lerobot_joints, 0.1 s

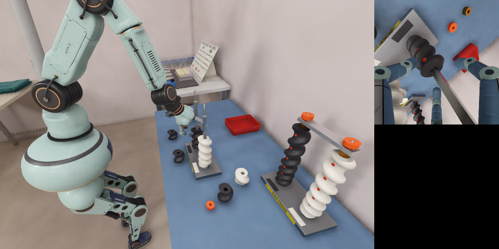R joints 33 29 126 115 24 -144, 442 -215 151, 55 1 -83, 83 1 55, 72, tips 0 -45 146, 37 22 146, -38 22 146. Torso joints 269. Base. Camera 78 -774 619, 41 72 -56, 84 -53 -7
{"j1.pos": 33.1, "j2.pos": 28.7, "j3.pos": 125.6, "j4.pos": 115.3, "j5.pos": 24.1, "j6.pos": -143.9, "grip.pos": 50, "thumb_x.pos": 0.0, "thumb_y.pos": -44.5, "thumb_z.pos": 146.1, "index_x.pos": 37.5, "index_y.pos": 21.9, "index_z.pos": 146.5, "middle_x.pos": -37.6, "middle_y.pos": 22.0, "middle_z.pos": 146.4, "t1.pos": 269.1, "forward.pos": 0.0, "left.pos": 0.0, "turn_left.pos": 0.0}

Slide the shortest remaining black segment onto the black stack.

{"j1.pos": 33.3, "j2.pos": 28.3, "j3.pos": 126.1, "j4.pos": 115.2, "j5.pos": 24.2, "j6.pos": -144.0, "grip.pos": 51, "thumb_x.pos": 0.0, "thumb_y.pos": -43.9, "thumb_z.pos": 147.1, "index_x.pos": 37.9, "index_y.pos": 22.2, "index_z.pos": 146.5, "middle_x.pos": -38.0, "middle_y.pos": 22.3, "middle_z.pos": 146.5, "t1.pos": 269.1, "forward.pos": 0.0, "left.pos": -0.1, "turn_left.pos": 0.0}
